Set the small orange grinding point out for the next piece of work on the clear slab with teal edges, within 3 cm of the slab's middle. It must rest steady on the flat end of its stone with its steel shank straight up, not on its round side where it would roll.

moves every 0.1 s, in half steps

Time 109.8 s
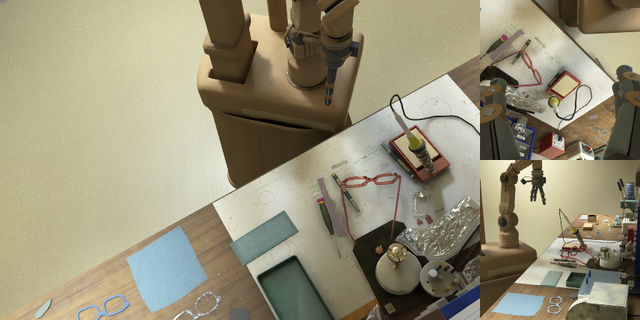C563 R517741416500600500528500596106t500437622i510562623m490562623e506715458

R503500497
R503508489499492499500t500506500i500494500m500494500
R505520477497480497500t500512500i500489500m500489500
R509530462496470496500t500511500i500489500m500489500
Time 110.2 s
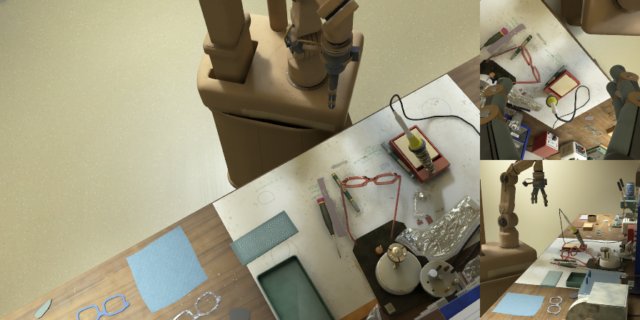C563 R518744412502600498518501598094t500445623i510554624m490554624e505715458

R513538446493460493500t500509499i500490499m500490499
R516540440490454493500t500507499i500490499m500490499
R515540439489454495500t500506500i500489500m500489500
R513540440489454495500t500506500i500488500m500488500
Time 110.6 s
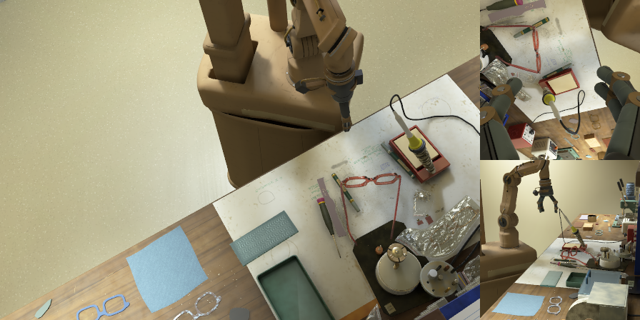C563 R521753400508599494484508598073t500454622i510541623m490541623e506715453

R513540440487454496500t500506500i500488500m500488500
R515540439484454496500t500507500i500488500m500488500
R516540440484452496500t500508500i500488500m500488500
R515540442486452497500t500509500i500488500m500488500
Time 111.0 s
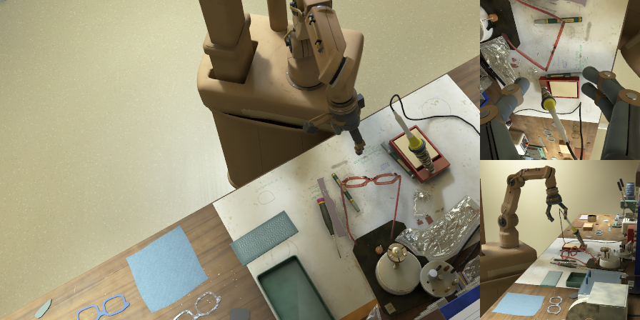C563 R524762387514598488450518585050t500462622i510527623m490527623e507717446

R513542440484454499500t500509500i500488500m500488500
R515542439484454499500t500509500i500488500m500488500
R516540440483454500500t500512500i500495500m500495500
R515542442482456499500t500512500i500495500m500495500
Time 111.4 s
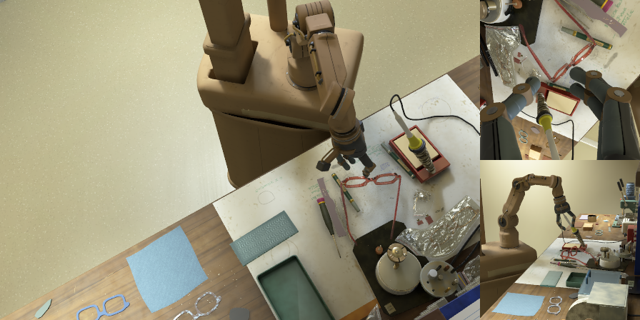C563 R527772373520596483425526560027t500475622i510516623m490516623e508721437

R515542442480456500500t500512500
R516542443480454500500t500503499i500495499m500495499
R516544443479454502500t500511495i500489496m500489496
R516544443479456502500t500502500i500499500m500499500
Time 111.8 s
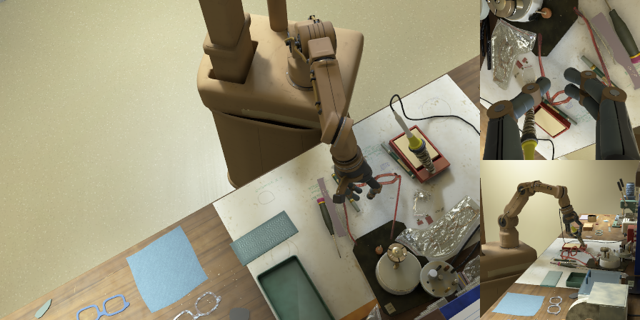C563 R530781361527594477409532527009t500486620i510509621m490509621e509727428

R517544445480456503500t500507498i500497499m500497499
R517546445479456505500t500498502i500505502m500505502
R518548447476456505500t500499501
R518546453476460505500t500498502
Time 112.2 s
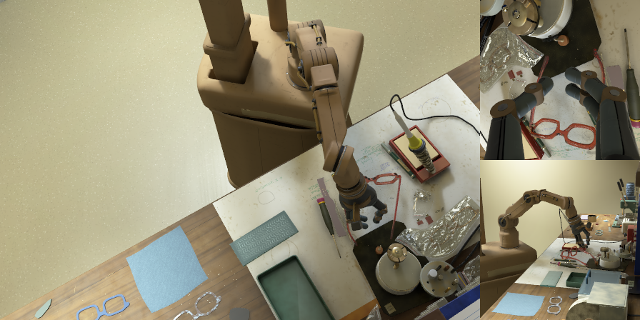C563 R534792349532591472405531491012t500486622i510512623m490512623e509736418

R516540463480466503500
R514532474486474503500
R511524483489482503500
R507516490493490502500
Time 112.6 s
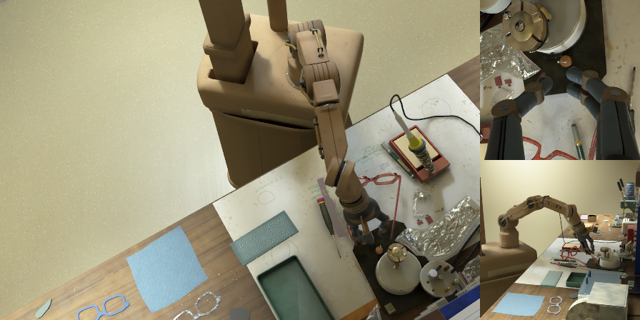C563 R537798344535588469408527472013t500485622i510513623m490513623e510743414

R503506497
hold
hold
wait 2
R507514493
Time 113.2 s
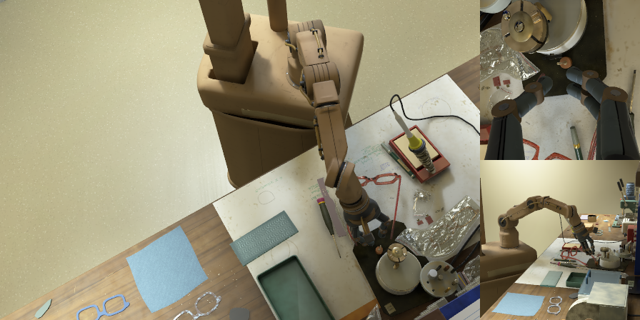C563 R537798344535588469408527471013t500485622i510513623m490513623e510743414

R513528487
R513526487
R510520490
R506514494
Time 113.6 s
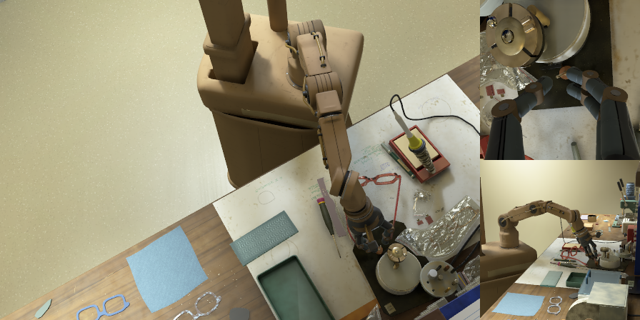C563 R539804341535588469408527471013t500485622i510513623m490513623e511749411

R504508499
R503504500
hold
R501500499
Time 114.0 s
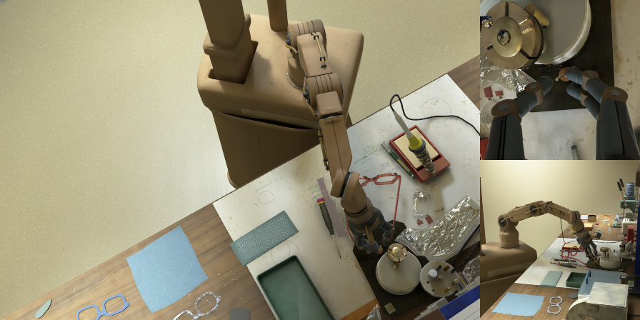C563 R539805341535588469408527471013t500485622i510513623m490513623e512750411

hold
hold
Rt500503500i500497500m500497500
Rt500506500i500495500m500495500
Ri500495500m500495500
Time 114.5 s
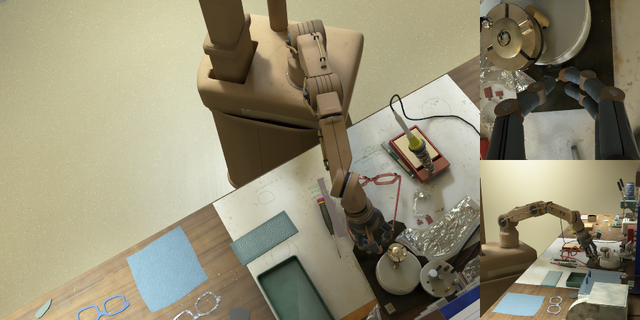C563 R539805341535588469408527471007t500489622i510510623m490510623e512750411

Rt500506500i500494500m500494500
Rt500506500i500494500m500494500
Rt500504500i500497500m500497500
Rt500502499i500498499m500498499
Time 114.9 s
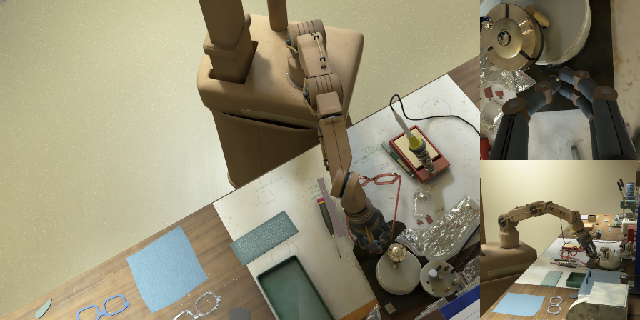C563 R539805341535588469408527471000t500494623i510506624m490505623e512750411

R501498501t500502499i500497499m500498499
R500494503
R497492503
R497494503
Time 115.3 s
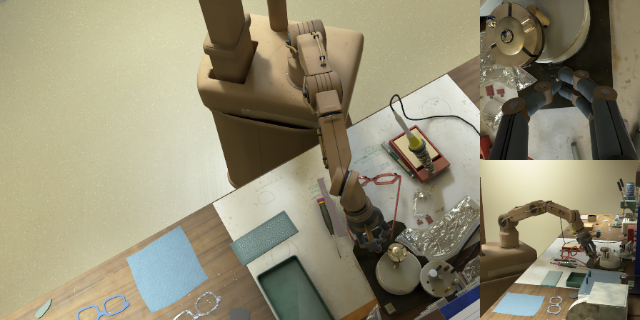C563 R539804341535588469408527471000t500494622i510505624m490504623e511749411

R500496500t500502499
hold
R501500501
hold
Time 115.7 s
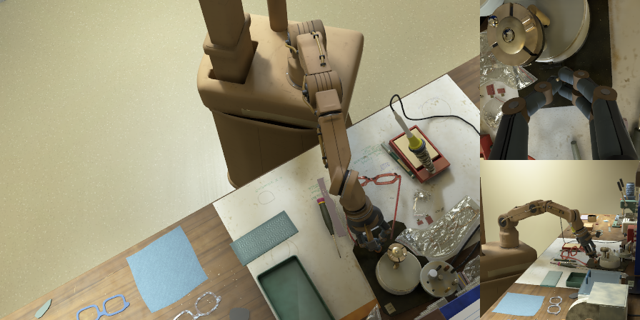C563 R539803341535588469408527471000t500495622i510505624m490504623e511748411

hold
R496484504500502500500
R486464512500504500500
R472444517501508501500
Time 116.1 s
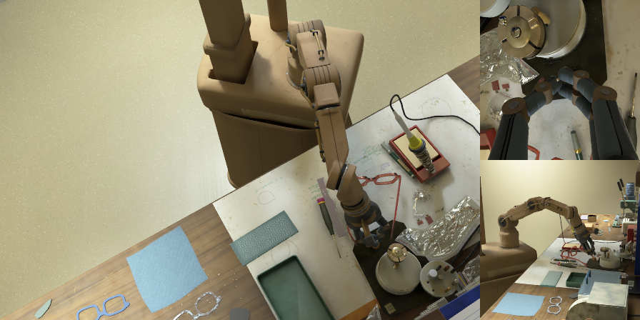C563 R537799342535588468408527472000t500495622i510505624m490504623e510745413

R457432522501512501500
R437442522500512500500
R420462520500512500500
R411480514501512501500
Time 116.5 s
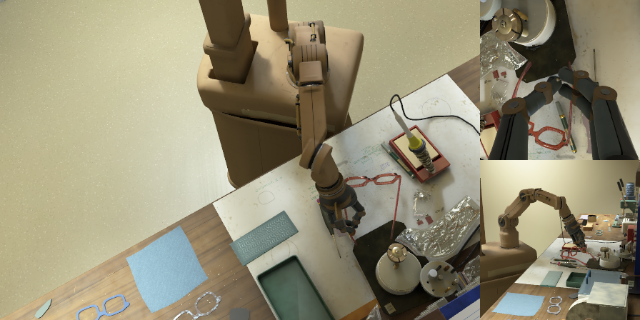C563 R521787348532588465405527482000t500495622i510505624m490504623e504734420

R408496511501512501500
R407506510500512503500
R407512507500512503500
R408516506501512501500
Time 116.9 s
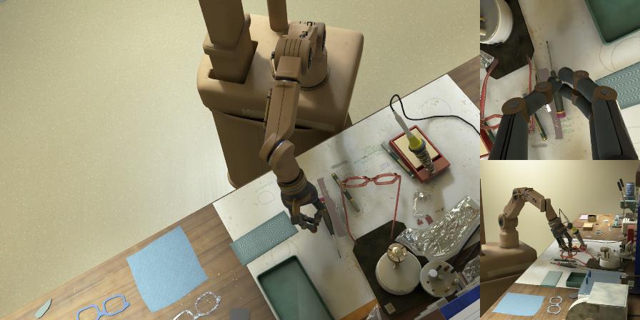C563 R502787349528588463404527490000t500495622i510505624m490504623e496732423

R408520506501512501500
R408522506499512501500
R414524506499512501500
R428526505501512501500
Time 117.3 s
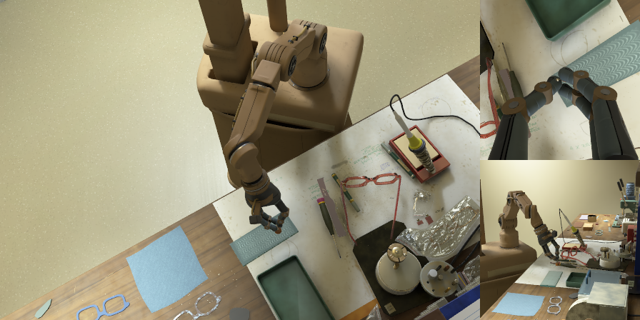C563 R479793351525588460404527500000t500495622i510505624m490504623e487735423

R445526502501510501500
R463522501
R479518502499504501500
R492510500
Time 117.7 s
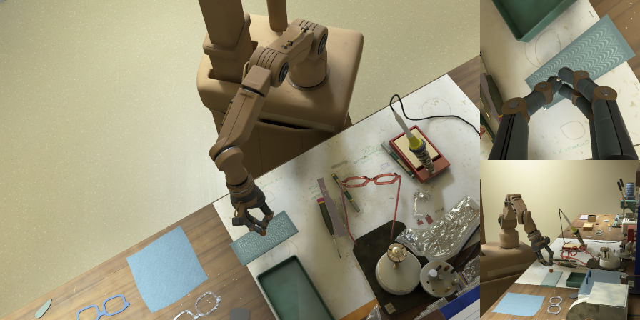C563 R471798352523588459404527504000t500495622i510505624m490504623e483738422

hold
R503500500
hold
R503502500
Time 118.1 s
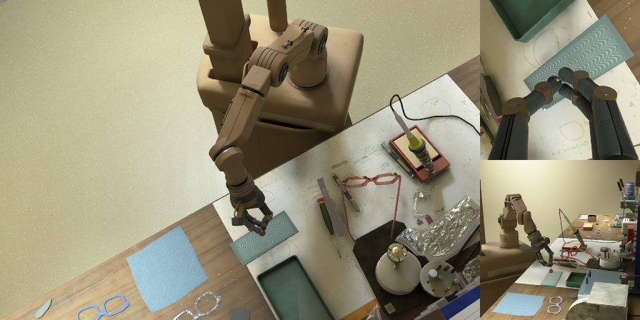C563 R471798352523588459404527504000t500495622i510505624m490504623e483738422

R503512497
R504524496
R504526496
R503522497
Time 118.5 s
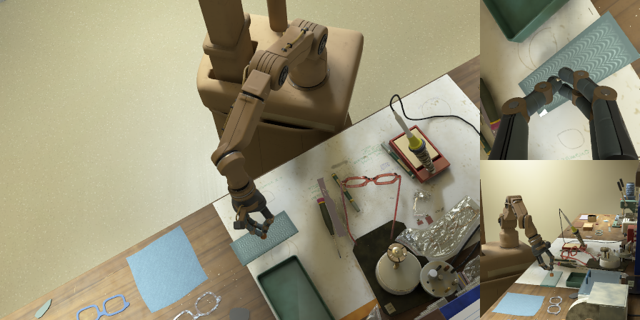C563 R472803351523588459404527504000t500495622i510505624m490504623e482740421

R501514499
R501508501
hold
hold
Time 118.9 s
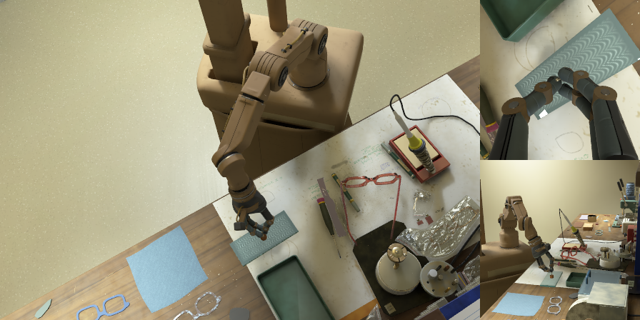C563 R472804351523588459404527504000t500495622i510505624m490504623e482740420

hold
hold
hold
R504500499
hold
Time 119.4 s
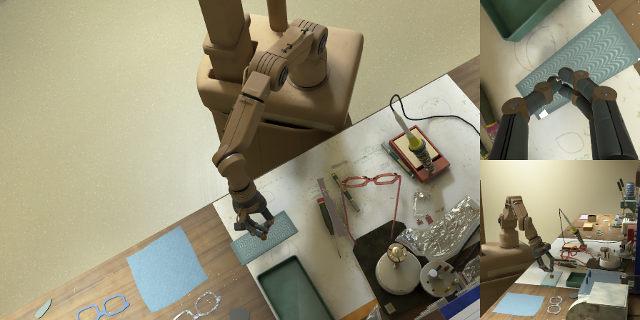C563 R472804351523588459404527504000t500495622i510505624m490504623e482740420

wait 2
Rt500501500i500499499
Rt500501500i500499500
Rt500499500i500501500m500501500
Rt500498500i500502500m500502500
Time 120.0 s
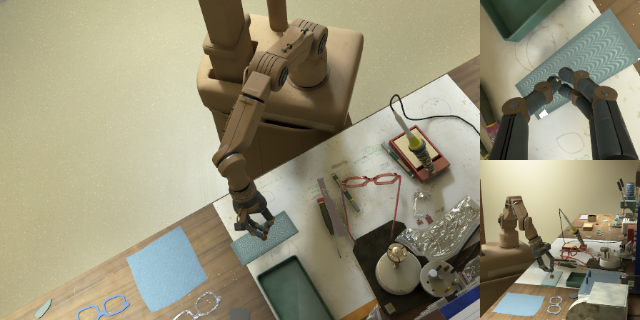C563 R472804351523588459404527504000t500494622i510505624m490504623e482740420

Rt500497500i500503500m500503500
Rt500497500i500503500m500504500
Rt500493500i500507500m500508500
hold
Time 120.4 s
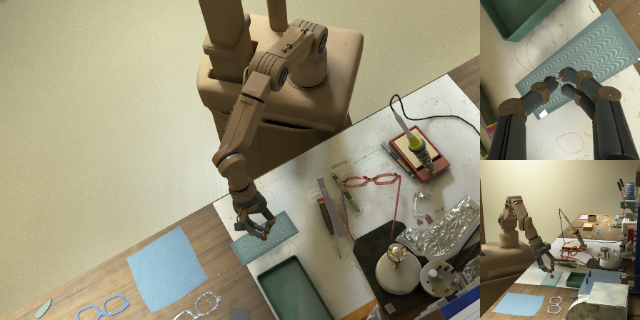C563 R472804351523588459404527504004t500490622i510509624m490508623e482740420

hold
hold
hold
hold
R500496503t500495500i500505500m500505501
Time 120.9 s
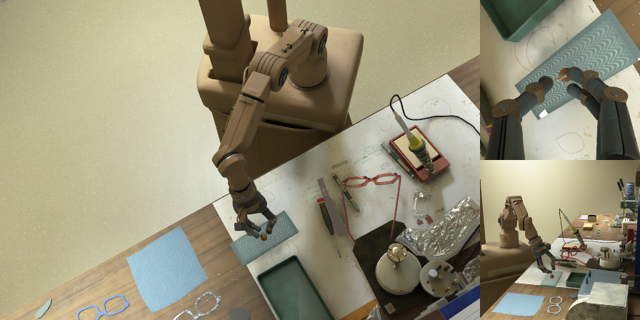C563 R472804351523588459404527504014t500485622i510514624m490513623e482740420

R499486507t500489500i500510500m500511501
R496468513t500485499i500515499m500516500
R490444519t500483500i500518500m500518500
R489430523t500482500i500519500m500519500
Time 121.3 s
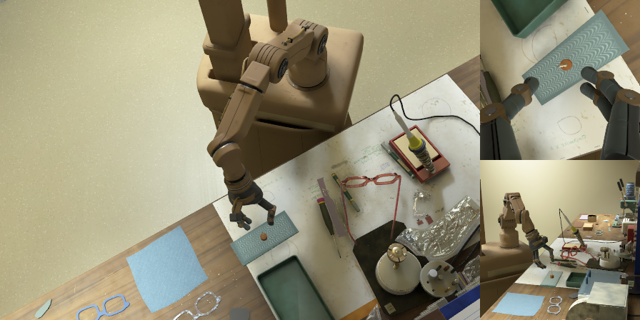C563 R470795354523588459404527504048t500468622i510530624m490530624e482737423

R490426521t500482500i500519500m500519500
R493432518t500481499i500519499m500519499
R496444513t500481499i500519499m500518499
R497464506t500483500i500515500m500517500
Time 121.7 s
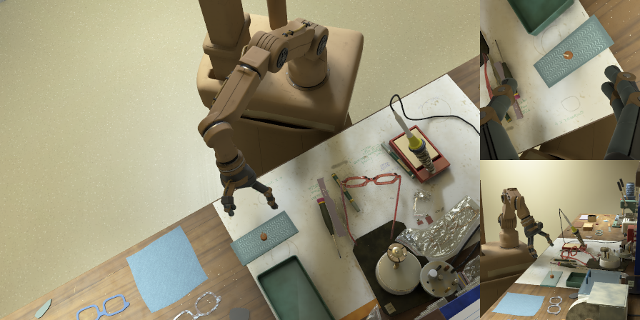C563 R468781358522588458404526504094t500445622i510554623m490553623e483732427

R500484503i500510500m500512499
Ri500506500m500506500
Rt500498500m500502500
hold
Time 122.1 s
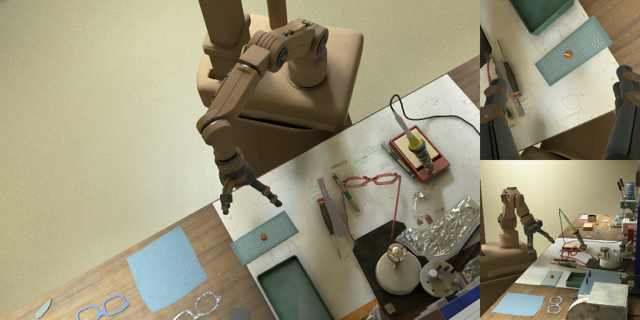C563 R468780358523588459404527504106t500437622i510563623m490563623e483732427

hold
hold
hold
hold
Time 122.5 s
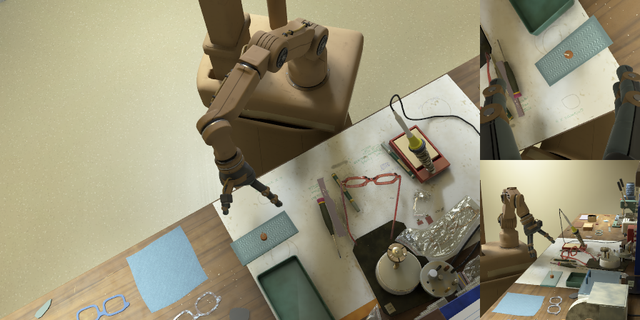C563 R468780358523588459404527504106t500436622i510563623m490563623e483732427

hold
hold
hold
hold
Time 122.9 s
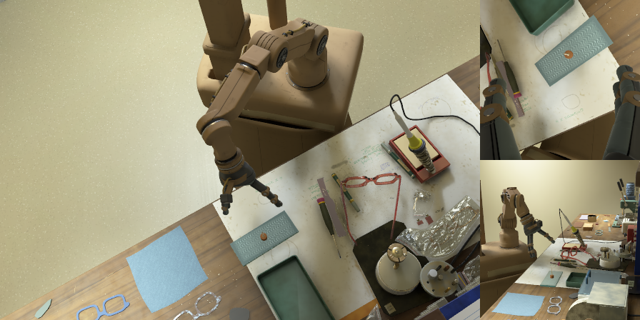C563 R468780358523588459404527504106t500436622i510563623m490563623e483732427

done
